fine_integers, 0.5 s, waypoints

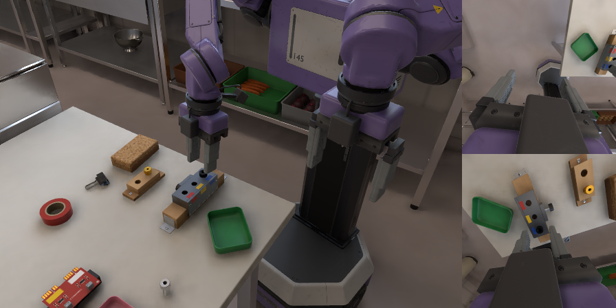R 522 -9 95, 10 0 -99, 0 -100 0, 42. L 507 297 238, 0 0 -100, 0 -100 0, 94. Camera 926 475 608, -56 -55 -62, -70 71 0
52214,-907,9524,-31355,48,-1624,4200,50750,29728,23822,-31415,-31,-4,9400

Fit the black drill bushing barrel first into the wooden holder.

52173,-931,6794,-31357,47,-1625,4200,50754,29712,23825,-31413,-29,-7,9400
